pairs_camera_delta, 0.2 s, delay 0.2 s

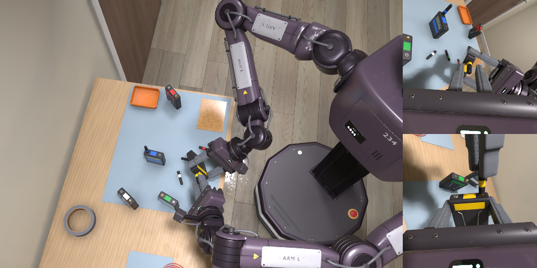R -6 110 1174, -80 48 37, -60 -56 -57, 64. L -6 138 1108, -20 -58 79, 49 -76 -43, 20. Camera 1302, 0 -37 -93

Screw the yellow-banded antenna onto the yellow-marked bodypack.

R: position x=+0 y=+0 z=+0 grip=-10 | L: position x=+0 y=+0 z=+0 rotation rx=+9.6 ry=+29.1 rz=-39.0 grip=-7
